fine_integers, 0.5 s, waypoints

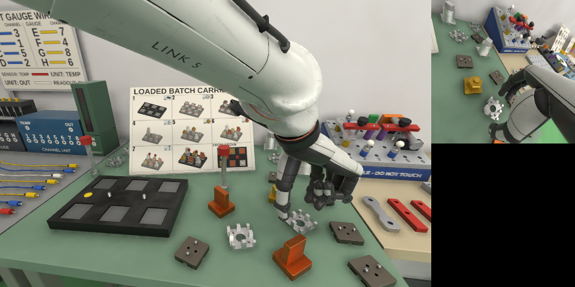R 701 -216 885, -2 2 -100, 85 -52 -3, 69, tips 22 20 177, 34 111 178, 9 111 178, -14 57 94, -30 55 85. Base. Camera 312 -236 1180, 79 47 -40, 50 -86 -1
70080,-21610,88523,-27189,-15243,157,6940,2167,2027,17658,3374,11079,17804,862,11115,17800,-1418,5677,9397,-2994,5537,8471,0,0,0

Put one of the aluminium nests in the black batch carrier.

71659,-22364,86539,-27639,-14713,24,6589,2175,2257,17610,3372,10977,17749,860,11011,17746,-1423,5704,9336,-2950,5549,8463,0,1,0
